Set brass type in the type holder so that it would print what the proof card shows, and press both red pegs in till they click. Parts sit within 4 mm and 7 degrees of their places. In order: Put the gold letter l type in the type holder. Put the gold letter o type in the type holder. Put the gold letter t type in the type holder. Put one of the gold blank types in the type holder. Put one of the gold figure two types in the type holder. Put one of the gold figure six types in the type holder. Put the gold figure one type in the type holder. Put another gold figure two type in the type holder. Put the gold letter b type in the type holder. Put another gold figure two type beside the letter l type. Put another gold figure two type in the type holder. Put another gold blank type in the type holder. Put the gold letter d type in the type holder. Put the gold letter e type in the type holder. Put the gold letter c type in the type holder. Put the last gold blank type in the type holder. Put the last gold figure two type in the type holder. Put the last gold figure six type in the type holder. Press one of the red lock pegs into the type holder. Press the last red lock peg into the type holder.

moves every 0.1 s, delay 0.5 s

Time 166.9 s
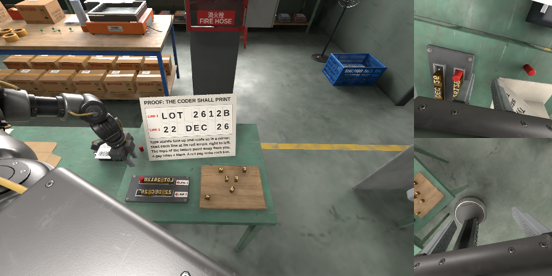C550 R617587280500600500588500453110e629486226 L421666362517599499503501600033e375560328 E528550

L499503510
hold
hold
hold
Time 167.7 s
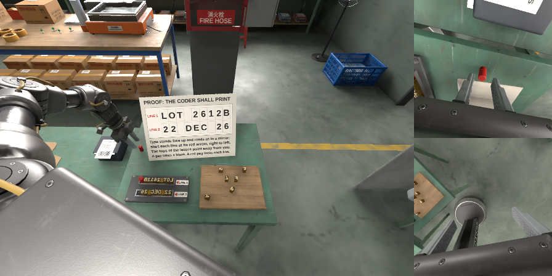C550 R616587280500600500588500453110e629486225 L415672388531595498503501600033e388568339 E528550

L505518500
L505516499
L504511500
L502505500
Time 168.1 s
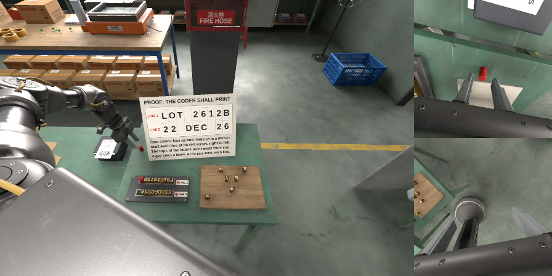C550 R617586280500600500588500453110e629486225 L415673388531595499503500600033e388568339 E528550

hold
hold
L500500500500500500475
L500500500
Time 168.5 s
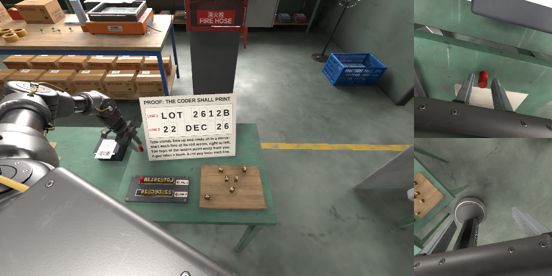C550 R617586280500600500588500453110e629486226 L417679388531595499503500600033e391572340 E528550

hold
hold
hold
hold
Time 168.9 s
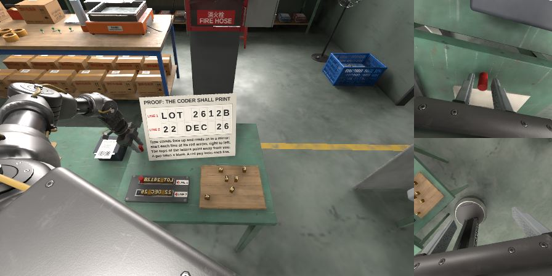C550 R617586280500600500588500453110e629486226 L418681388531595499503500600033e392573340 E528550

L500498500
L497492500
L495484500
L492475500
L491471499
L493476494
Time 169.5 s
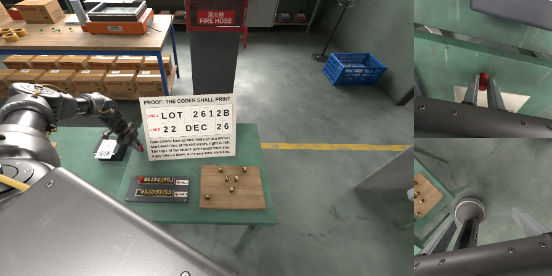C550 R617586280500600500588500453110e629486225 L418681388531595499503500600016e392573340 E528550

L497486486
L500492471
L501492458
L503491447
